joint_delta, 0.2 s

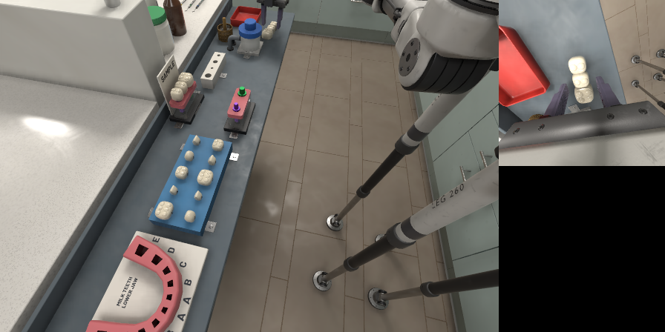R joints 76 86 -88 59 86 -90 -104, 696 -481 902, 1 0 -100, -100 5 -1, 52. Torso joints 670. Base. Camera 404 471 1403, 21 -50 -84, -93 -37 -1

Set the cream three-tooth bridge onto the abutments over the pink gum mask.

R500482495498486515499500 B500500500
